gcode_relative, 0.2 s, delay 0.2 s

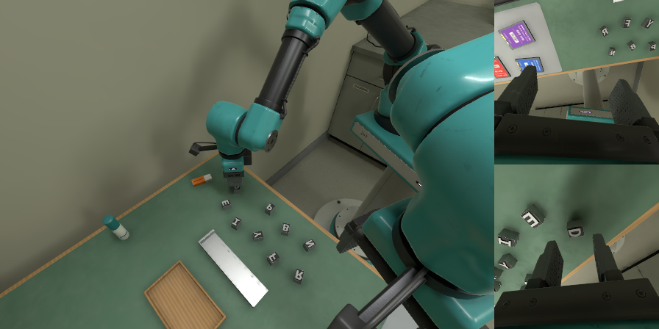R 699 -107 874, -1 0 -100, -34 -94 0, 42. L 648 276 1098, 0 0 -100, 0 -100 0, 94. Camera 812 282 1386, -23 -61 -76, -92 38 -2

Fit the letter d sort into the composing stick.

T1 G91 G1 X0.1 Y0.0 Z-1.1
